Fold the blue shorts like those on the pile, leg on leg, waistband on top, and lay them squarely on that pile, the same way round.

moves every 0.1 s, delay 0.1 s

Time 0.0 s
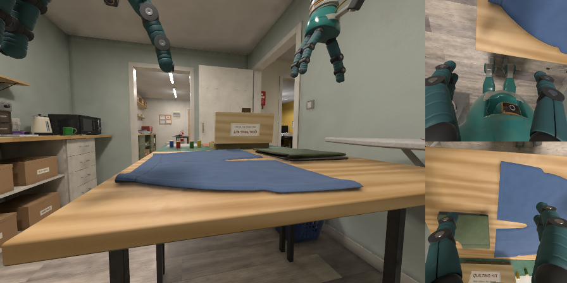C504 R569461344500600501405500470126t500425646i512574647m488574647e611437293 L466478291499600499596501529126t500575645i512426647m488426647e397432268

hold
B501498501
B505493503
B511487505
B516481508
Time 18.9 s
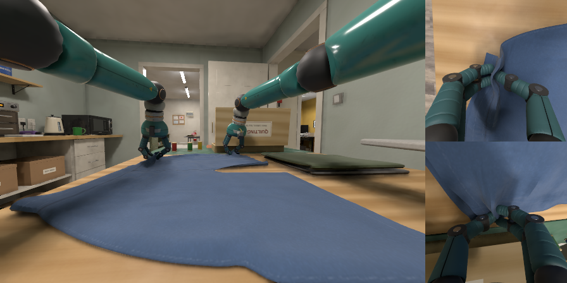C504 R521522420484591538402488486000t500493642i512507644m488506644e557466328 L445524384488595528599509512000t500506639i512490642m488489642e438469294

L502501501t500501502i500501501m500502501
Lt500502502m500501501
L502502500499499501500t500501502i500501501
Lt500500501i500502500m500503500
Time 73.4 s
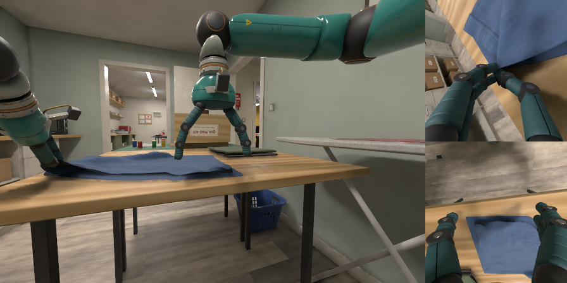C504 R500508324500600500403500478126t500425645i512573646m488573647e575453323 L402517334470574560568561460000t500506646i512495647m488495647e377439249

Lt500510500i500490500m500490499
Lt500508500m500493500
Lt500503500i500497500m500497500
Lt500502500i500497500m500498500
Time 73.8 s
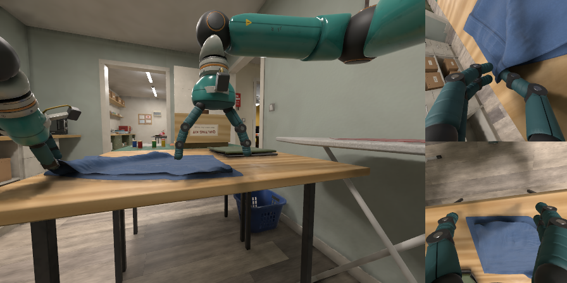C504 R500508324500600500403500478126t500425645i512573646m488573647e575453323 L402517334470574560568561460014t500516645i512485646m488485646e377439249

Lt500503500i500497500m500497500
hold
Lt500502500
Lt500502500i500497500m500497500
L500500498i500498500
L501500496499499499500t500502500i500497500
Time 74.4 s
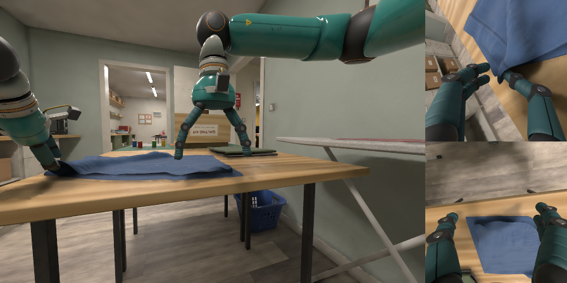C504 R500508324500600500403500478126t500425645i512573646m488573647e575453323 L402517334470574560568561460022t500520645i512481646m488481646e377439248

L502500493499497497500t500502500m500498500
L503499491500495496500t500503500i500498500m500498500
L503499488499494495500i500498500m500497500
L503497486499493494500t500502500i500498500
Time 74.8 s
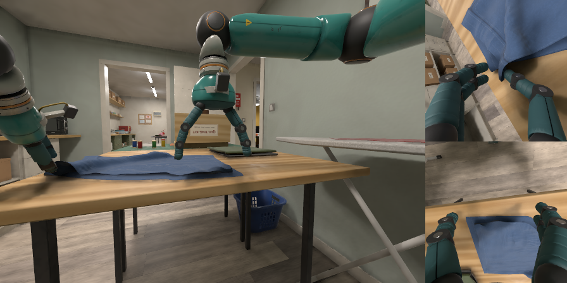C504 R500508324500600500403500478126t500425645i512573646m488573647e575453323 L403517330470576557574556464027t500523645i512479646m488479646e376439247

L504493486499492493500t500503500i500497500m500497500
L503489487499490492500
L502484491498489491500t500503500i500497500m500497500
L501479496498489491500
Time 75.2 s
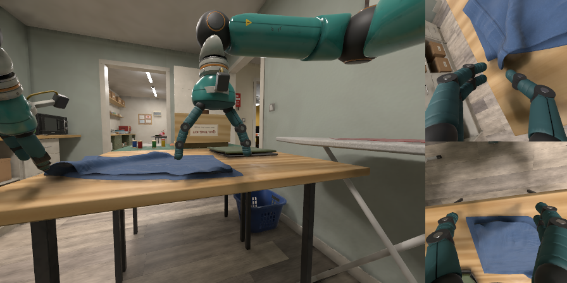C504 R500508324500600500403500478126t500425645i512573646m488573647e575453323 L405512325472581552585546474032t500525645i512476646m488476646e375438243

L500477500499489491500t500503500i500497500m500497500
L500476503499489491500
L500478507498489491500t500503500i500496500m500497500
L500480510498489492500i500498500
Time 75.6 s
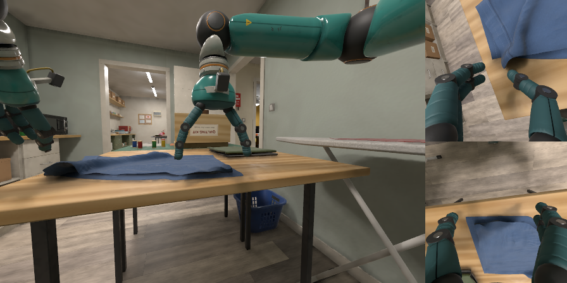C504 R500508324500600500403500478126t500425645i512573646m488573647e575453323 L405503326475586545594533489038t500528645i512473646m488473646e375435241

L500481512499489492500t500503500i500497500m500496500
L500483514499489491500m500498500
L500485517499489491500t500503500i500496500m500496500
L499486519499489491500i500498500m500498500
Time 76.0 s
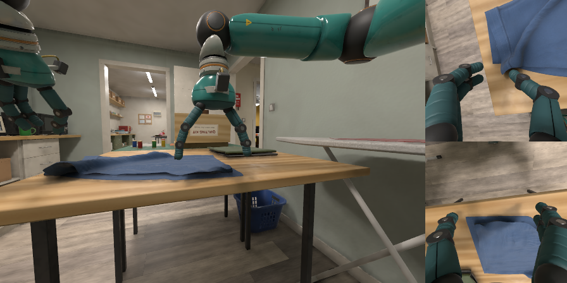C504 R500508324500600500403500478126t500425645i512573646m488573647e575453323 L405495332479589540598521505044t500531645i512470647m488470646e378433245

L499487520499490491500t500504500i500496500m500496500
L499489520499490491500t500502500i500498500m500498500
L499491519499490492500t500504500i500496500m500497500
L499492518499491493500t500502500i500498500
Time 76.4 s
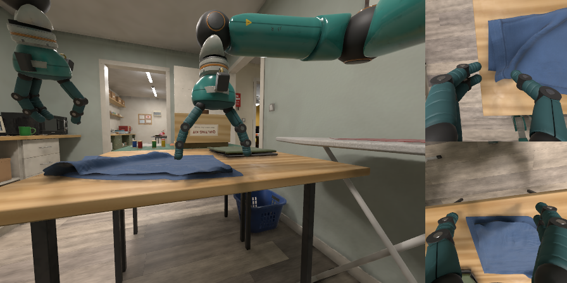C504 R500508324500600501403500478126t500425645i512573646m488573647e574453323 L405490340485593535598508520050t500534645i512467646m488467646e382433252

L499493515499493495500t500504500i500496500m500496500
L499495512499494496500t500502500i500498500m500498500
L500496509500496497500t500504500i500496500m500496500
L500497507500497497500
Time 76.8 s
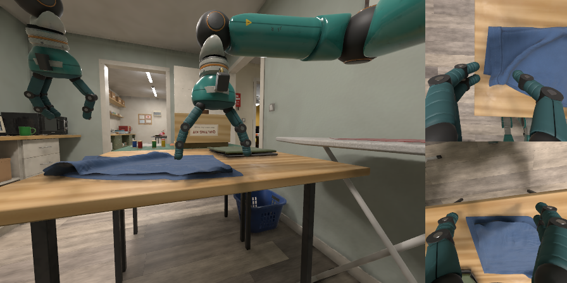C504 R500508324500600500403500478126t500425645i512573646m488573647e574453323 L405488346489594532596501529056t500537645i512464646m488464646e385433256

Lt500502500
hold
L500500500
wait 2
B501502498
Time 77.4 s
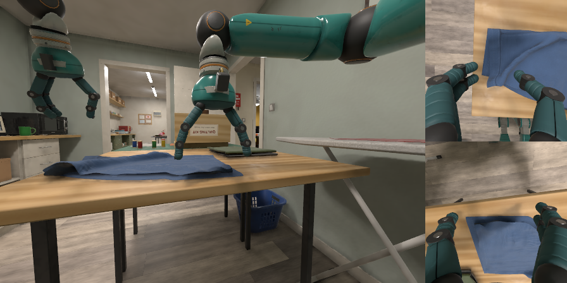C504 R500508324500600500403500478126t500425645i512573646m488573647e574453323 L405487347490594532595500530060t500539645i512462646m488462646e386433257

B503506493
B506511487
B509516480
B512521475
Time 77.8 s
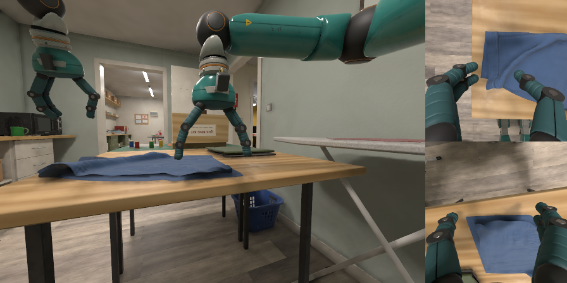C504 R500508324500600501403500478126t500425645i512573646m488573647e574453323 L405487347490594532595500530060t500539645i512462646m488462646e386433257

B515525470
B517528465
B518531461
B519533459
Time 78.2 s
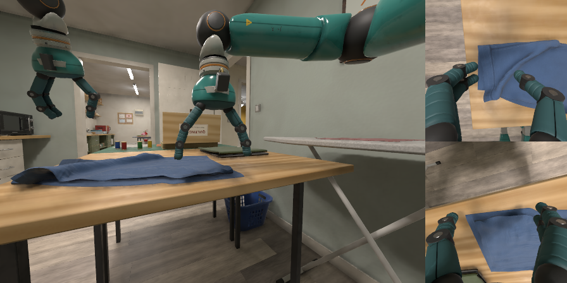C504 R500508324500600500403500478126t500425645i512573646m488573647e574453323 L405487347490594532595500530060t500539645i512462646m488462646e386433257

B520534458
B521535456
B522536456
B521535457
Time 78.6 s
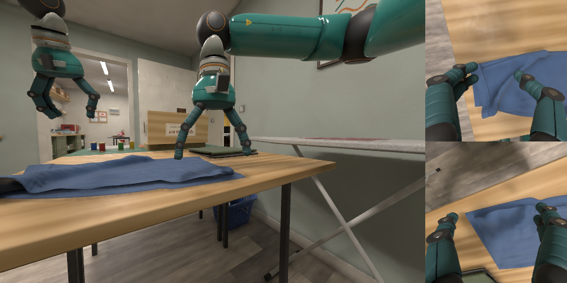C504 R500508324500600501403500478126t500425645i512573646m488573647e575453323 L405487347490594532595500530060t500539645i512462646m488462646e386433257

B520533459
B518531462
B516528465
B514524469
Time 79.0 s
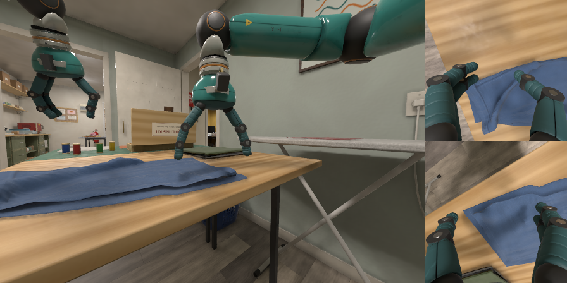C504 R500508324500600500403500478126t500425645i512573646m488573647e575453323 L405487347490594532595500530060t500539645i512462646m488462646e386433257

B512520474
B509516480
B506512486
B504507493
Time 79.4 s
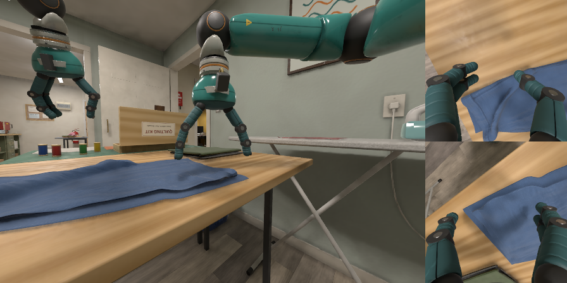C504 R500509324500600500403500478126t500425645i512573646m488573647e575453323 L405487347490594532595500530060t500539645i512462646m488462646e386433257

hold
hold
hold
hold
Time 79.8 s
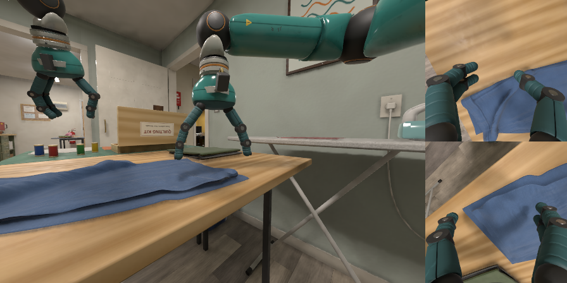C504 R500508324500600500403500478126t500425645i512573646m488573647e574453323 L405487347490594532595500530060t500539645i512462646m488462646e386433257

hold
hold
hold
R499500499t500502500i500498500m500498500 L500500497
R497499498500499500500t500505502i500496501m500497501 L500501494499499500500t500499500i500501500m500501500
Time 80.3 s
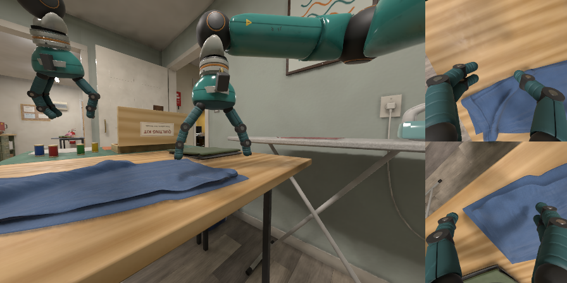C504 R500508324500600500403500478126t500425645i512573646m488573647e574453323 L405487347490594532595500530060t500539645i512462646m488462646e386433257

R494498496t500503500i500497500m500497500e495494500 L500501490499498499500
R492498496501499500500t500506502i500496501m500496501e492486498 L501502487499498499500
R491497495501498501500t500501499i500498499m500498499e492483497 L501502483499497499500t500496500i500503500m500503500
R490497493501498501500t500504501i500496501m500497501e491481496 L501503480498497498500t500499500i500501500m500500501
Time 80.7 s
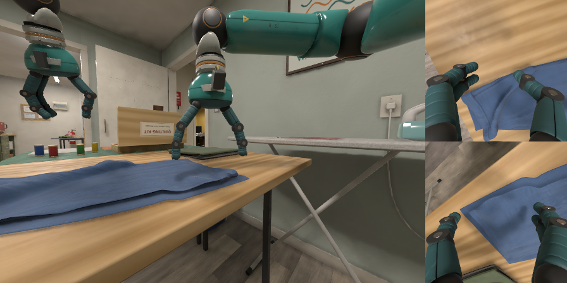C504 R497508323500600501403500476121t500431647i512568647m488569647e572448323 L405488342490595531595500533059t500538645i512463646m488463646e383432253

R488497492501498501500t500512502i500490502m500491502e488481496 L502503476498496498500m500501500
R486497491501497500500t500502500i500499500m500499500e485481496 L501505472497496498500
R484495490502497501500t500503501i500496501m500496501e483480495 L501504471497495498500
R482495489502497501500t500496497i500502498m500502498e482479494 L502505469497495498500t500499500i500501500
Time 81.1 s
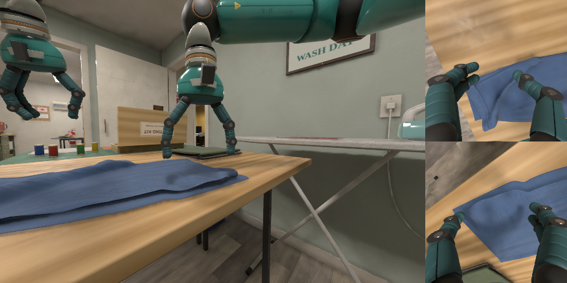C504 R491506319499600503404500472109t500437648i512563648m488564648e565439321 L405489330491596527592498538056t500537645i512464646m488464646e379432246

R481495488501496501500t500500499i500499500m500500499e479479493 L502506469497495498500
R479495487502495501500t500510501i500493501m500493501e477480492 L501507470496495497500e488508483
R478495486502495501500t500501499i500501499m500501499e476482492 L500509472496495497500m500501500e487514485
R477495486502496501500t500507501i500496501m500496501e476484492 L500510473497494498500e489512485
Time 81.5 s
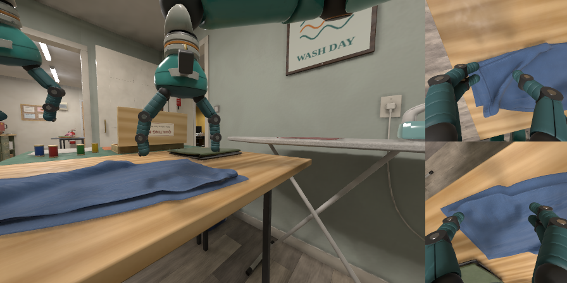C504 R482504313497600506406499466104t500440647i512560648m488562648e555431318 L406493317492597522589497546055t500536645i512464647m488464646e373436238

R476495487502496501500t500497499i500501499m500501499e476486491 L499511474497494498500
R477496486502496501500t500501500i500499500m500499500e476489492 L499512476497495497500
R477496486502495501500t500509501i500492501m500492501e477491492 L498513478496495497500t500496500i500503500m500503500
R477496487502495501500t500501499i500498499m500498499e477493492 L498515480496495498500t500500501i500501500m500500501
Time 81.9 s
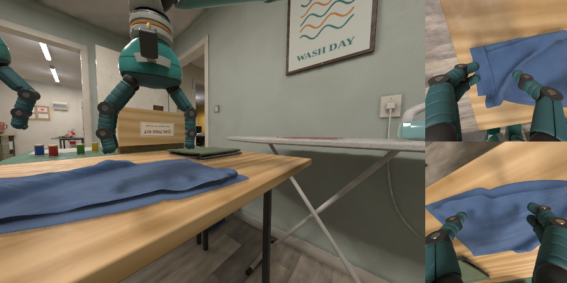C504 R471502306495599509409500459101t500442647i512559648m488560648e545425314 L406498305494598516584496554054t500536645i512465647m488465646e370439231

R477498487502496501500m500498499e477496493 L497517482497495498500t500496500i500503500m500503500
R476497486502495501500t500500499i500501499m500500499e477497493 L497518484497495497500t500499500i500501500m500501500
R476498487502495501500t500511500i500493501m500493501e478498493 L496520486497495497500t500500499m500501500
R476499487502496501500t500499500i500499500m500499500e478499493 L495523489497494498500t500501500
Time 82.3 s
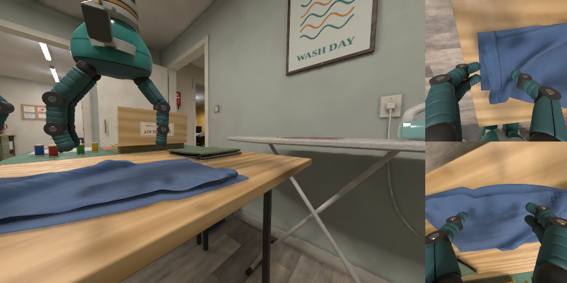C504 R462501301494599511412500453097t500443646i512557647m488557647e534424311 L404505298496599512580496560050t500533645i512467647m488467647e368442226

R476500488502496502500t500504500i500495500m500495500e478500493 L495523492497495498500
R476500488502495501500t500497499i500500499m500500499e478501492 L495522494497496498500
R476501488502495501500t500502500m500499500e478502491 L495520495498496498500t500499500
R476501488502496501500t500508500i500494500m500494500e478502491 L495518497498496499500m500501500
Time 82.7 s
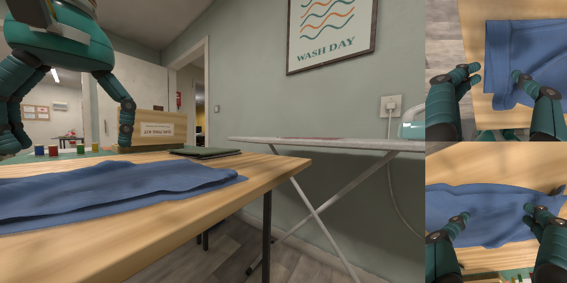C504 R451501296492599514415500447089t500447646i512552647m488553647e524424307 L402515294499600507575496566051t500535645i512467647m488467647e366445225

R475501488502495501500t500501500i500499500m500499500e478502490 L496515498498497499500i500501500
R475502489502495501500t500505500i500495500m500495500 L497513498499498499500
R476503489502496502500t500498500i500499500m500500499 L497509499500498499500m500501500
R476503489502496502500t500504500i500495500m500496500 L498506499i500501500
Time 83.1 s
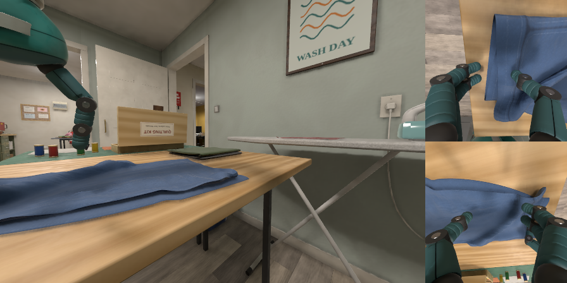C504 R440502291489598516419501442082t500451646i512549647m488550647e514426303 L401521293500600505572496569050t500534645i512467647m488467647e366446225

R476503489502495501500t500499500i500499500m500499500 L498503501
R476503489502495501500t500505500i500495500m500495500 L497501503
R478504490502496501500t500500499i500499500m500499500 L495499505
R480503491502496501500t500505500i500495500m500495500 L493499506
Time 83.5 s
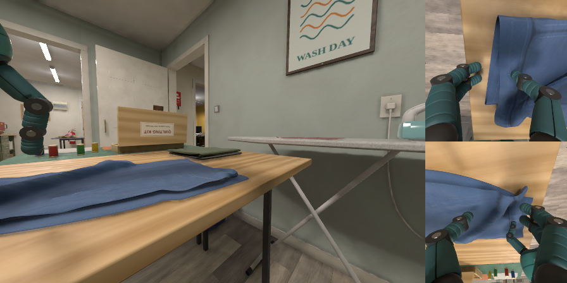C504 R429503286487597518423501436077t500453646i512546647m488547647e505429297 L399522294500600505572496570049t500534645i512468647m488468647e366447226

R482503492501497501500t500499500i500499500m500499500 L491500507
R484503493501497501500t500504500i500495500m500495500 L491500508
R486502494501497501500t500499500i500499500m500499500 L491500508
R488502495501498501500t500504500i500496500m500496500 L491499507
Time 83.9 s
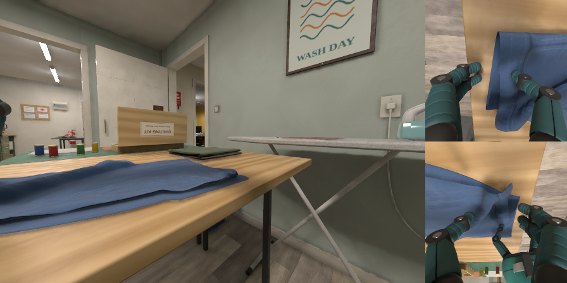C504 R422505283485597519426502433071t500455646i512543647m488544647e499431294 L396522297500600505572496570049t500534645i512468647m488468647e366447227

R490502495501498501500t500501500i500501500m500499500 L492499507
R492501496t500502500i500499500m500498500 L493500507
R494501497t500503500i500497500m500497500 L494500506
R495501499501499500500t500501500i500500499m500499500 L496500504
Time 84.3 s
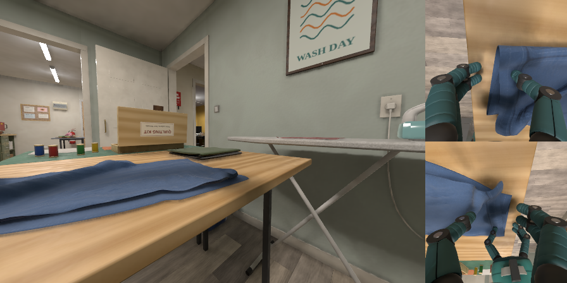C504 R418505281484597520428502431068t500457646i512542647m488542647e496433291 L392522300500600505572496570049t500534645i512468647m488468647e366447229

hold
Ri500501500m500501500 L499500500
hold
hold
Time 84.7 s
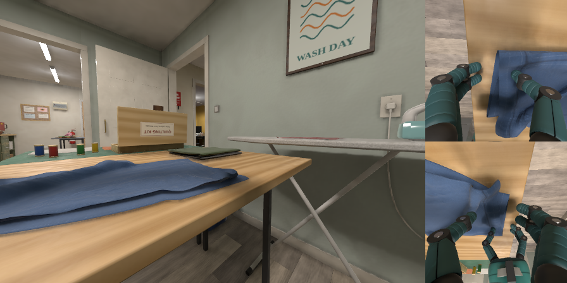C504 R417505281484597520428503430066t500458646i512541647m488541647e496433291 L391522301500600505572496570049t500534645i512468647m488468647e366447229

L500501500499500501500
L500502500
L500502500498500501500
L500502500
L500502501
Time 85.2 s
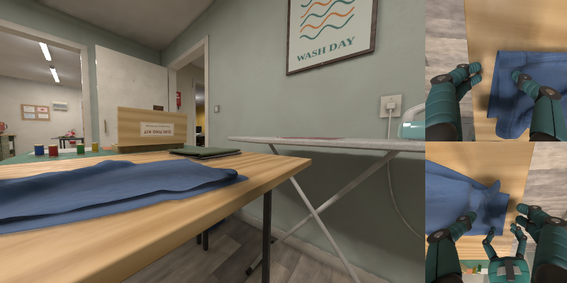C504 R417505281484597520428503430066t500458646i512541647m488541647e496433291 L391523301499600503572498570049t500534645i512468647m488468647e367447230

L498501502t500499500
L496500504
L494500505
L494500506
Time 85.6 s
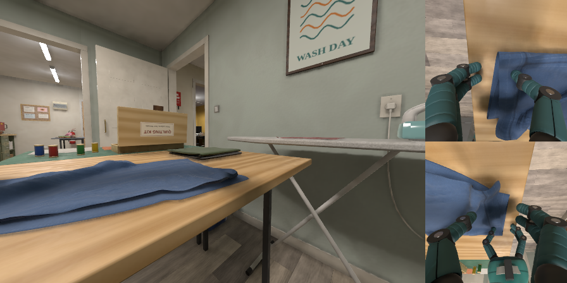C504 R417505281484597521428503430066t500458646i512541647m488541647e496433291 L390523302499600503572499569048t500533645i512468647m488468647e367447231

L494500506
L494500506
L494500505
L495501504
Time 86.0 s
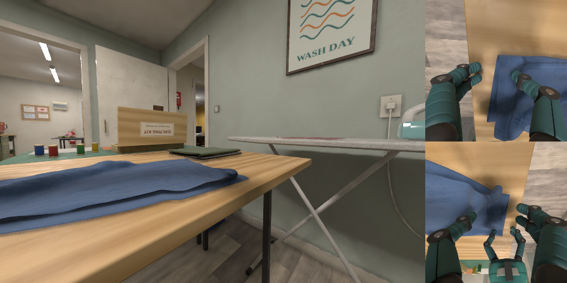C504 R417505281484597520428503430066t500458646i512541647m488541647e496433291 L388523304499600503572498570048t500533645i512468647m488468647e367448233

L496501503
hold
hold
hold
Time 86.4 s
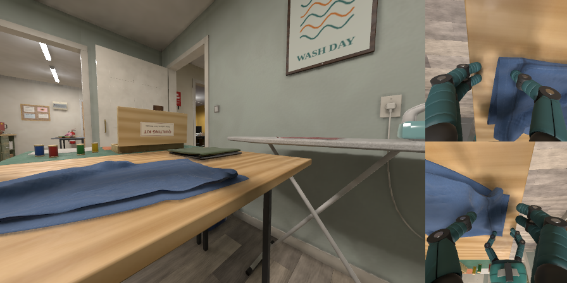C504 R417505281484597520428503430066t500458646i512541647m488541647e496433291 L386523305499600503572498570048t500533645i512468647m488468647e367448233

hold
R499501500t500502500i500498500m500498500 L500498500t500502501i500498500m500498500
R498502501t500506499i500495500m500495500 L500496500t500503501
R497505503499500500500t500502500i500498500m500498500 L501495501
R496507504t500499500i500501500m500500499 L502495503t500502500
R495508504500500499500i500502500m500502500 L503497503t500500499
